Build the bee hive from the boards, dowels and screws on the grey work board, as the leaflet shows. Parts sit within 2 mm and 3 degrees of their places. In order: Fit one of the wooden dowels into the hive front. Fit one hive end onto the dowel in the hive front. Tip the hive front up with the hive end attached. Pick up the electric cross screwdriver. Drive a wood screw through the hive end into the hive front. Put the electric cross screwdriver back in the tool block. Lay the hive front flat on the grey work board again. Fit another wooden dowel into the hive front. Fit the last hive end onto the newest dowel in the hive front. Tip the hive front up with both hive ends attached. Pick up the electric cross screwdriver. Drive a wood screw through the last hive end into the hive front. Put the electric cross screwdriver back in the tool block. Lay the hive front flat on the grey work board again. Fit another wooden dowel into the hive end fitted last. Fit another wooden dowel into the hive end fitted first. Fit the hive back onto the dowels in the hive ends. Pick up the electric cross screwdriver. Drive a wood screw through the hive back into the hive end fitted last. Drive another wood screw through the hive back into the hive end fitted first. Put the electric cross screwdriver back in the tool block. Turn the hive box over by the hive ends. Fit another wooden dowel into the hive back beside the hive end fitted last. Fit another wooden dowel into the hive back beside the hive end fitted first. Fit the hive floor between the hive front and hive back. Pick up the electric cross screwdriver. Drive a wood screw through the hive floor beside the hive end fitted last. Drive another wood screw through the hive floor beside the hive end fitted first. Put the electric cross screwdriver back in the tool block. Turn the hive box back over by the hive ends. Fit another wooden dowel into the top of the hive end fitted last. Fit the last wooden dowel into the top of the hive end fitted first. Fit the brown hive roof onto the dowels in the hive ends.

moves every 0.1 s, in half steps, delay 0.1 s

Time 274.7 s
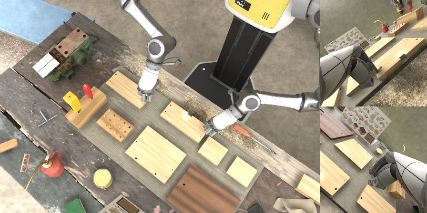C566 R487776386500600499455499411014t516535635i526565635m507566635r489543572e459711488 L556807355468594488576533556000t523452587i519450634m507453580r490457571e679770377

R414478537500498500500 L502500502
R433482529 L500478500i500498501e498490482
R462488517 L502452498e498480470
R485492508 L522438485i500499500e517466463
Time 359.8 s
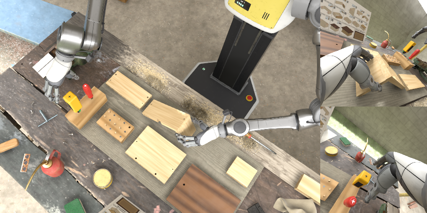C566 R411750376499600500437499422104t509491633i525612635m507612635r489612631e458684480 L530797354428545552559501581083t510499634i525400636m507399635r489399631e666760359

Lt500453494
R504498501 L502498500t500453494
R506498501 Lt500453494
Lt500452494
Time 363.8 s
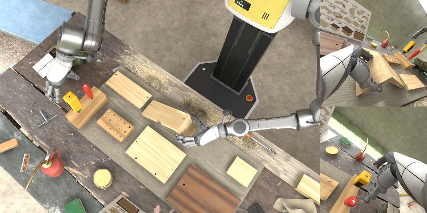C566 R411750376499600500437499422104t509491633i525612635m507612635r488593631e458684480 L530797353428545552559501581083t510500634i525401636m506400636r489399631e666759359

Rr500466447 Lt498452494
Rr501490469 Lt498452494
Rr501498490 Lt498453494
Rr501499494 Lt498453494
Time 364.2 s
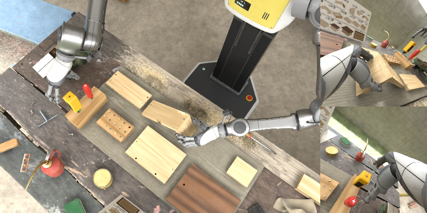C566 R411750376499600500437499422104t509490633i526612635m507613635r489543576e458684480 L530797353428545552559501581083t510500634i525401636m506400636r489399631e666759359

Lt498453494
Lt498452494
Lt498452494m500515498
Lt498452494
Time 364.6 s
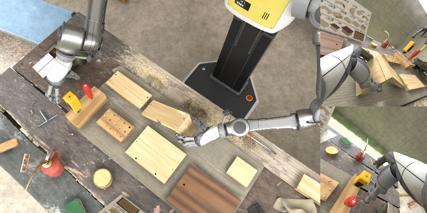C566 R411750376499600500437499422104t509490633i526612635m507613635r489543572e458684480 L530797353428545552559501581083t510500634i525401636m506400636r489399631e666759359

Lt498453494
Lt498452494
Lt498452494
Lt498452494
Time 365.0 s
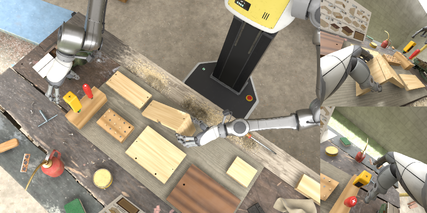C566 R411750376499600500437499422104t509490633i526612635m507613635r489543572e458684480 L530797353428545552559501581083t510500634i525401636m506400635r489399631e666760359

Lt497452494
Lt497452494
Lt497453494
Lt497453494
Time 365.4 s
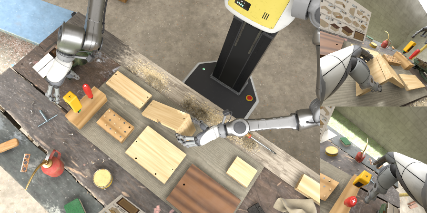C566 R411750376499600500437499422104t509490633i526612635m507613635r489543572e458684480 L530797353428545552559501581083t510500634i525401636m506400635r489399631e666760359

Rt500502501i500499501 Lt497453494i500525499
Rt501506501i500495501m500496500 Lt497452494
Rt501509501i500492501m500493500 Lt497452494
Rt502510500i500491500m500490500 Lt497452494
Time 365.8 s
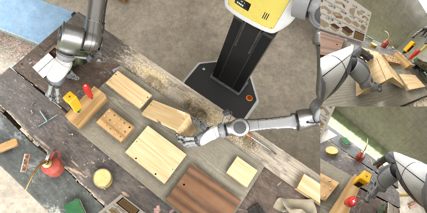C566 R411750376499600500437499422096t509494634i525605637m507609635r489543572e458684480 L530797353428545552559501581083t510500634i526401636m507400635r489399631e666760359

Rt501507500m500489500 Lt497452494r499510501
Rm500489500 Lt497452494
Rt500502499i500497499m500489500 Lt497452494
Rt501506500i500493500m500495500 Lt497452494r500509501
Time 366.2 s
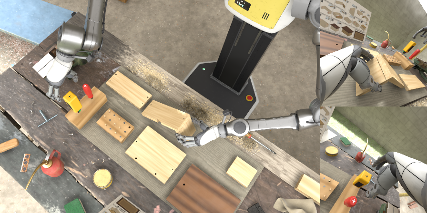C566 R411750376499600500437499422079t511502634i526600636m507595635r489543572e458684480 L530797353428545552559501581083t510500634i526401636m507400635r489399631e666760359

Rt501509500i500490500m500495500 Lt497452494
Rt500504500i500499500 Lt497453494
Rt501519499i499493500m500488498r500501498 Lt497453494i498525499r500508500
Rt500499500i500499500m500498500r500501500 Lt497453494
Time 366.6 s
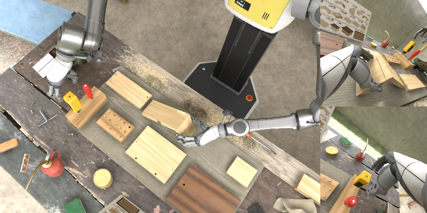C566 R411750376499600500437499422063t512511634i525593636m507589635r489543571e458684480 L530797353428545552559501581083t510500634i526401636m507400635r489399632e666760359

Rt500501499i500497499m500501500 Lt497453494
Rt499495500r500500501 Lt497453494
Ri500499500 Lt497453494r499509501
R503502494 Lt497453494
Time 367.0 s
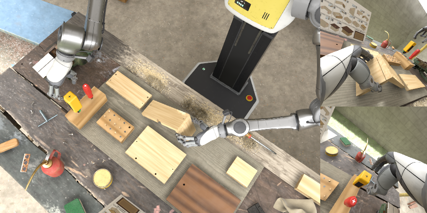C566 R411750376499600500437499422061t512512634i525590635m507589635r489544571e458684480 L530797353428545552559501581083t510500634i525401636m507400635r489399631e666759359

R504512481500502500500 Lt497453494
R503530479 Lt497453494r500508500
R504546487 Lt497453494
R504556497 Lt497453494
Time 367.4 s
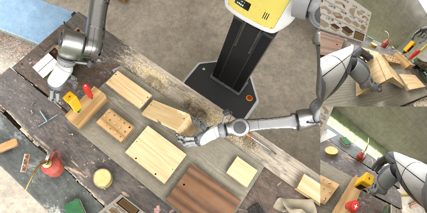C566 R411754373499600500436500423061t512512634i525589636m507590635r489544571e459686476 L530797353428545552559501581083t510500634i525401636m507400635r489399632e666759359

R502560502498502500500 Lt497452494
R502562502e506536485 Lt497453494
R502562502e505536479 Lt497453494
R502554502e506536481 Lt497453494
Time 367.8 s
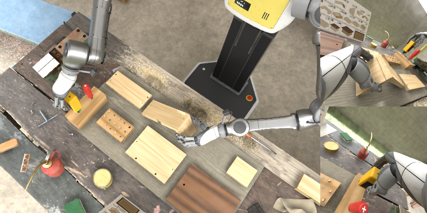C566 R411770373500600500436499423061t512512634i525589636m507590635r489544571e459695473 L530797354428545552559501581083t510500634i525401636m507400635r489399631e666760358

R504544501e506532485 Lt497453494
R502530502 Lt497453494
R502516502 Lt497453494
R504506501 Lt497453494
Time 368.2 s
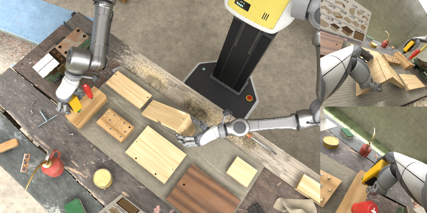C566 R411777372500600500436499423061t512512634i525589636m507590635r489544571e460700472 L530797353428545552559501581083t510500634i525401636m507400635r489399631e666760358

Lt497453494
Lt497453494i499525499
R502498502 Lt497453494
Lt497453494
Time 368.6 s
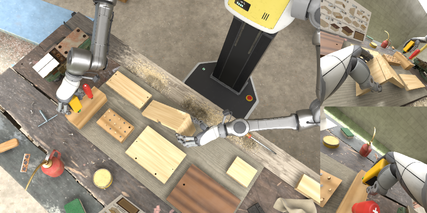C566 R411778372499600499436499423061t512512634i525589636m507590635r489544571e460700472 L530797353428545552559501581083t510500634i525401636m507400635r489399631e666760358

Lt497453494
Rt501503500i500497500m500497500 Lt497453494
Rt501505500i500495500m500495500 Lt497453494
Lt497453494
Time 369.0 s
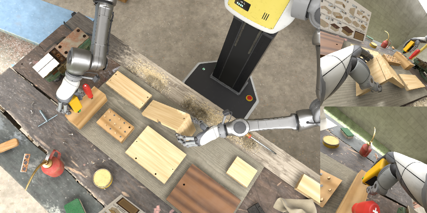C566 R411778372499600499436499423056t513515634i525587636m507587635r489544571e460700472 L530797353428545552559501581083t510500634i525401636m507400635r489399631e666760358

Rt501504500i500495500m500495500 Lt496453494
Rt501504500i500495500m500495500 Lt496453494
Ri500495500m500495500 Lt496453494
Rt501504500i500494500m500495500 Lt496453494m500514499
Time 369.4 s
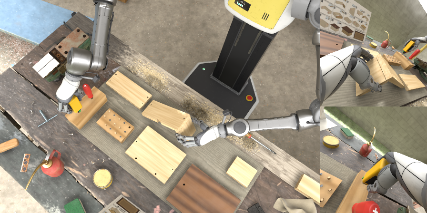C566 R411778372499600499436499423046t513519634i525581636m507582635r489544571e460700472 L530797353428545552559501581083t510500634i525401636m507400635r489399631e666760358

Rt501504500i500494500m500495500 Lt496453494
Rt501504500i500494500m500495500 Lt496453494
Rt500501500i500498500m500499500 Lt496453494
Rt501517496i499491497m500493497r500500498 Lt496453494
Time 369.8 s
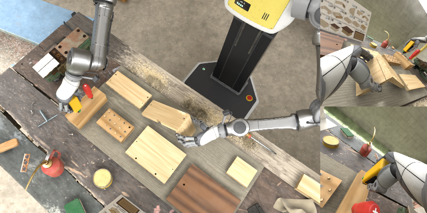C566 R411778372499600499436499423040t514522634i525577636m507578636r489544571e460700472 L530797353428545552559501581083t510500634i525401636m507400635r489399631e666760358

Rt503534489i498482494m499485494r500500497 Lt496453494
Rt505544482i498476492m499479491r500500497 Lt496453494
Rt505543483r500500497 Lt496453494
R504486501t505543482i497475492m499478491r500500497 Lt496453494
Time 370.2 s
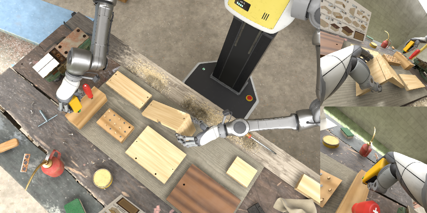C566 R411778372499600499436499423036t514525634i526576635m507577635r489544568e460701472 L530797353428545552559501581083t510500634i525401636m507400635r489399631e666760358

R504468501t505543482r500500497 Lt496453494
R502444502500498502500t505543482r500500497 Lt496453494
R504422503t505543482r500501497 L504496501t496453494
R508412503t504543482m500478492r500501497 Lt496453494
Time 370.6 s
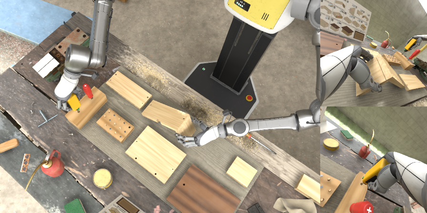C566 R411771372499600500436499423035t514525634i525576635m506576635r489544565e459697473 L530797353428545552559501581083t510500634i525401636m507400635r489399631e666760358

R516414500t504543482r500501497e499452504 Lt496453494
R540438495500498500500t504543482r500501497e500460500 Lt496453494
R573474486500494498500t504543482 Lt496453494
R594500482502492498500t504543482m499478491r500501498 Lt496453494
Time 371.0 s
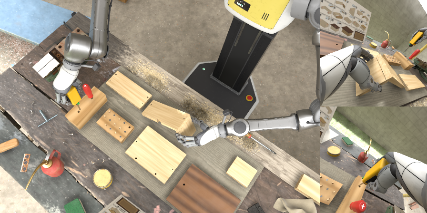C566 R420757371499600499438499422035t514525634i525576635m507576635r489546561e458687477 L530797354428545552559501581083t510500634i525401636m507400635r489399631e666760358

R600508481502494500500t504543482 Lt496453494
R601510483500494498500t504543482 Lt496453494
R603510483500492498500t504543482 Lt496453494
R601508483500492498500t504543482e505506477 Lt496453494
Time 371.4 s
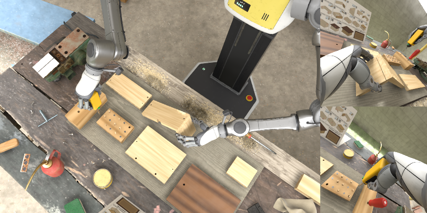C566 R438759367499600499441499419035t514525634i525576635m507576635r489546560e458689477 L530797353428545552559501581083t510500634i525401636m507400635r489399631e666760358

R600508481502492498500t504543482 Lt496453494
R588514482502492498500t504543482 Lt496453494
R571526487t504543482 Lt496453494
R544526494500496498500t504543482 Lt496453494
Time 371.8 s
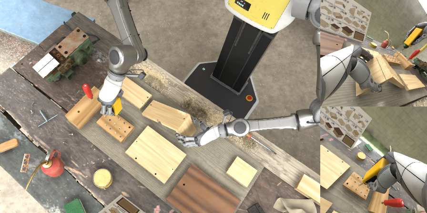C566 R460763363500600500446500416035t514525634i525576635m507576635r489546560e460692471 L530797353428545552559501581083t510500634i525401636m507400635r489399631e666759359

R518518500t504543482 Lt496453494i500525499
R504508503500500500500t504543482 Lt496453494
Rt504543482 Lt496453494
Rt504543482 Lt496453494
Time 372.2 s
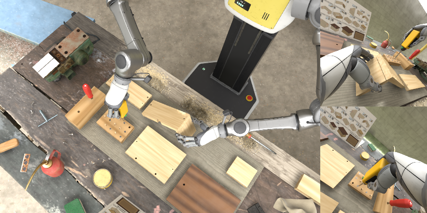C566 R462767362500600500447500415035t514525634i525576635m507576635r489546560e460695470 L530797353428545552559501581083t510500634i526401636m507400635r489399631e666759359

Rt504543482 Lt496453494
Rt503543482 Lt496453494
Rt503543482 Lt496453494i498525499
R500496502t503543482 Lt496453494
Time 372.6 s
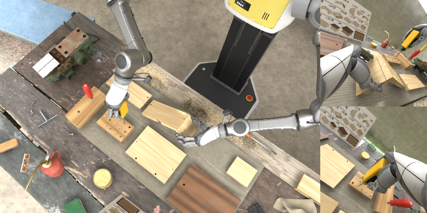C566 R462767362500600500447500415035t514525634i525576635m507576635r489546560e460695470 L530797353428545552559501581083t510500634i526401636m507400635r489399631e666759359

Rt503543482 Lt496453494
Rt503543482 Lt496453494
Rt503543482 Lt496453494
Rt503543482 Lt496453494
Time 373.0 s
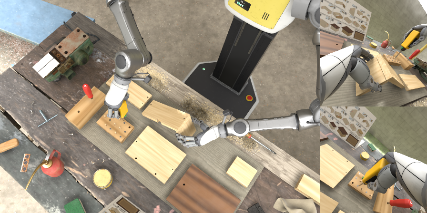C566 R462767362500600500447500415035t514525634i525576635m507576635r489546560e460695470 L530797353428545552559501581083t510500634i526401636m507400635r489399631e666759359

Rt503543482 Lt496453494
Rt503543482 Lt496453494
Rt503543482 Lt496453494
Rt503543482 Lt496453494
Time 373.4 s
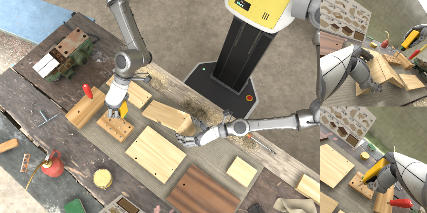C566 R462767362500600500447500415035t514525634i525576635m507576635r489546560e460695470 L530797353428545552559501581083t510500634i526401636m507400635r489399631e666759359

Rt503543482 Lt496453494
Rt503543482 Lt496453494
Rt503543482i498476493 Lt496453494
Rt503543482 Lt496453494
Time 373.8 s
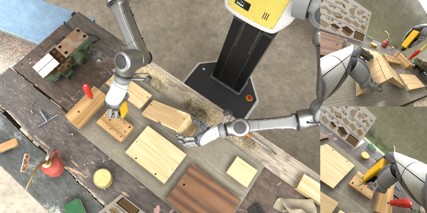C566 R462767362500600500447500415035t514525634i525576635m507576635r489546560e460695470 L530797353428545552559501581083t510500634i526401636m507400635r489399631e666759359

Rt503543482 Lt496453494
Rt503543482 Lt496453494
Rt503543482 Lt496453494
Rt503543482 Lt496453494
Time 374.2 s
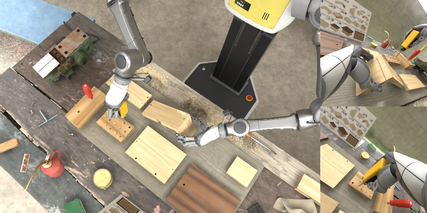C566 R462767362500600500447500415035t514525634i526576636m507576635r489546560e460695470 L530797353428545552559501581083t510500634i526401636m507400635r489399631e666759359

Rt503543482 Lt496453494
Rt503543482 Lt496453494
Rt503543482 Lt496453494
Rt503543482 Lt496453494
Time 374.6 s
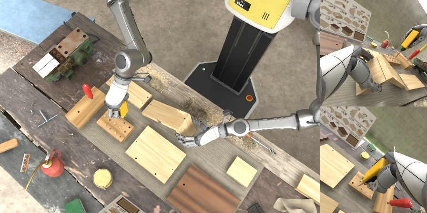C566 R462767362500600500447500415035t514525634i526576636m507576635r489546560e460695470 L530796353428545552559501581083t510500634i526401636m507400635r489400631e666759359

Rt503543482 Lt496453494m499514499r500508500
Rt503543482 Lt497453494
Rt503543482 Lt497453494
Rt503543482 Lt497453494
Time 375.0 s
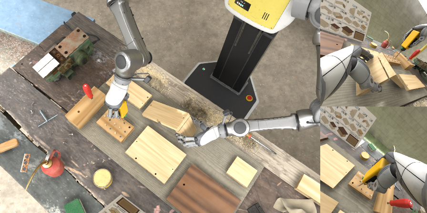C566 R462767362500600500447500415035t514525634i526576636m507576635r489546560e460695470 L530797353428545552559501581083t510500634i526401636m506400635r489400631e666760359

Rt503543482 Lt497453494
Rt503543482 Lt497453494
R500496502t503543482 Lt497453494
Rt503543482 Lt496453494
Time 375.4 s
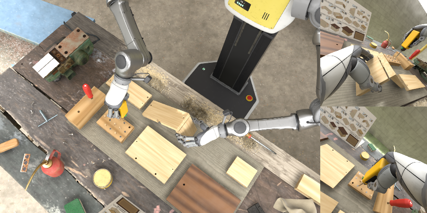C566 R462767362500600500447500415035t514525634i526576636m507576635r489546560e460695470 L530797353428545552559501581084t510500634i526401636m506400635r489400631e666760359

Rt503543482 Lt496453494
Rt503543482 Lt496453494i498526499
Rt503543482 Lt496453494
Rt503543482 Lt496453494
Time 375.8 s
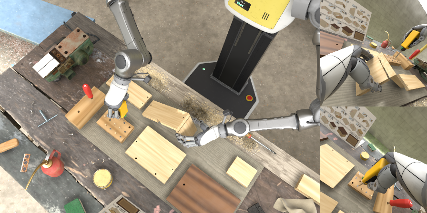C566 R462767362500600500447500415035t514525634i526576636m507576635r489546560e460695470 L530797353428545552559501581083t510500634i526401636m506400635r489400631e666759359

Rt503543482 Lt496453494
Rt503543482 Lt496453494r501509500
Rt503543482 Lt496453494
Rt503543482 Lt496453494
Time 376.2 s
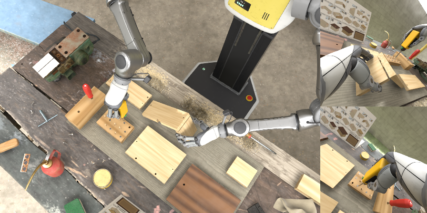C566 R462767362500600500447500415035t514525634i526576636m507576635r489546560e460695470 L530797353428545552559501581084t510500634i526401636m506400635r489400631e666759359

Rt503543482 Lt496453494
Rt503543482 Lt496453494
Rt503543482 Lt496453494
Rt503543482 Lt496453494
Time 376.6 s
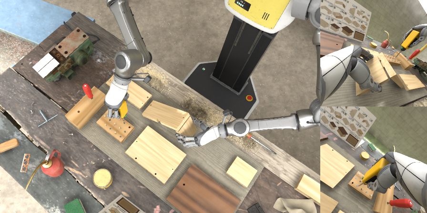C566 R462767362500600500447500415035t514525634i526576636m507576635r489546560e460695470 L530797353428545552559501581084t510500634i526401636m506400635r489400631e666759359

Rt503543482 Lt496453494
Rt503543482 Lt496453494
Rt503543482 Lt496453494
Rt503543482 Lt496453494
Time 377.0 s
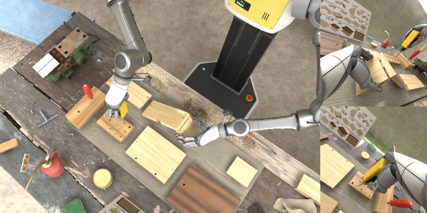C566 R462767362500600500447500415035t514525634i526576636m507576635r489546560e460695470 L530797353428545552559501581084t510500634i526401636m506400635r489400631e666759359

Rt503543482 Lt496453494
Rt503543482 Lt496453494
Rt503543482 Lt496453494
Rt503543482 Lt496453494
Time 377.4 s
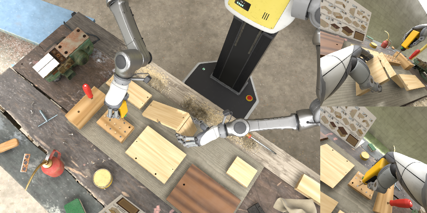C566 R462767362500600500447500415035t514525634i526576636m507576635r489546560e460695470 L530797353428545552559501581084t510500634i526401636m506400635r489400631e666759359

Rt503543482 Lt496453494
Rt503543482 Lt496453494
Rt503543482 Lt496453494
Rt503543482 Lt496453494m501514499
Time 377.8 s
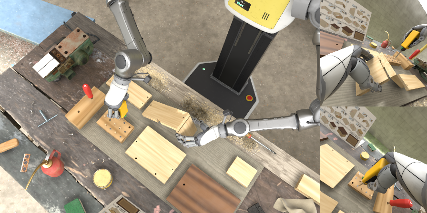C566 R462767362500600500447500415035t514525634i526576636m507576635r489546560e460695470 L530797353428545552559501581084t510500634i526401636m506400635r489400631e666759359

Rt503543482 Lt496453494
Rt503543482 Lt496453494
Rt503543482 Lt496453494
Rt503543482 Lt496453494
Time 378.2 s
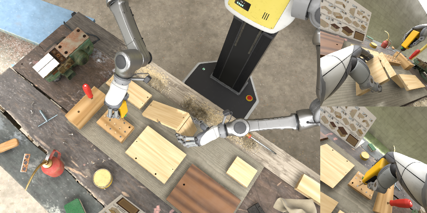C566 R462767362500600500447500415035t514525634i526576636m507576635r489546560e460695470 L530797353428545552559501581084t510500634i526401636m507400635r489400631e666759359

Rt503543482 Lt496453494
Rt503543482 Lt496453494
Rt503543482 Lt496453494
Rt503543482 Lt496453494
